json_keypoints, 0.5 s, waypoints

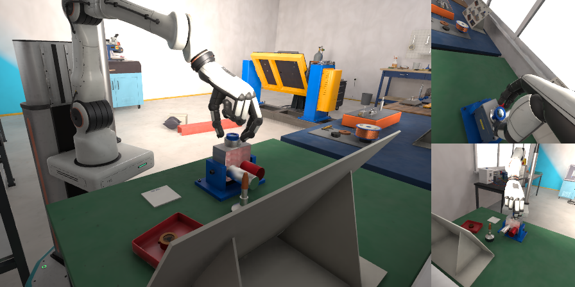R 621 43 162, 0 0 -100, 96 27 0, 46, tips 21 32 176, 34 98 178, 9 100 177, -14 59 84, -31 57 76. Camera 927 -580 381, -47 81 -34, 86 51 3
{"arm": {"points": [620.9, 42.8, 281.8, 589.8, 34.2, 161.7, 652.9, 52.0, 161.9], "thumb": [21.2, 32.3, 176.2], "index": [34.0, 98.2, 177.9], "middle": [9.2, 100.2, 177.4], "ring": [-14.3, 58.9, 83.9], "little": [-31.2, 57.4, 75.6]}}

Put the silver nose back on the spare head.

{"arm": {"points": [621.3, 42.9, 281.8, 590.4, 34.4, 161.7, 652.6, 52.0, 161.9], "thumb": [21.3, 33.7, 176.3], "index": [34.0, 98.8, 177.9], "middle": [9.2, 99.7, 177.6], "ring": [-14.2, 57.0, 92.9], "little": [-30.0, 56.3, 81.6]}}
